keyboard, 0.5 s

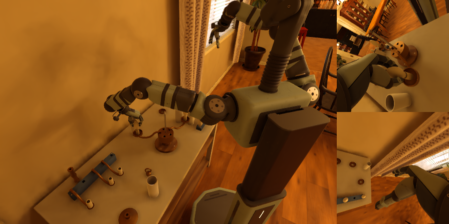R 267 311 1087, 0 100 0, -25 0 97, 81, tips 13 -11 103, 20 89 104, 5 90 105, -9 34 55. L -203 677 788, 0 100 2, -97 1 -25, 24, tips 13 -19 104, 21 -56 105, 6 -55 104, -9 -36 47. Base. Camera 1642, -1 60 80, 100 2 0

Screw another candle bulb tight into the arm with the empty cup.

L> d1 f1 s1 i1 e58 x15 thumb 1 1 0 index 0 -1 1 middle -1 -1 1
